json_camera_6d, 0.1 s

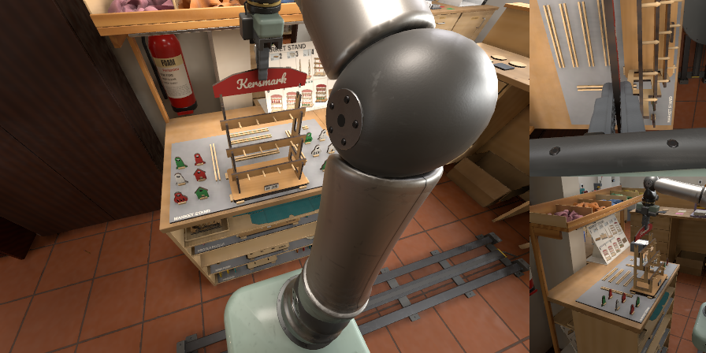R -7 -247 466, -4 56 83, 28 80 -53, 5. Base. Camera 551, 0 -64 -76
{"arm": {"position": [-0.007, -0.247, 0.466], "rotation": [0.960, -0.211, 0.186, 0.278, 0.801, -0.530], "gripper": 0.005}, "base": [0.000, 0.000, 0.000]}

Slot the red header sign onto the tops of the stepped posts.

{"arm": {"position": [-0.007, -0.241, 0.474], "rotation": [0.960, -0.215, 0.181, 0.280, 0.749, -0.600], "gripper": 0.000}, "base": [0.000, 0.000, 0.000]}
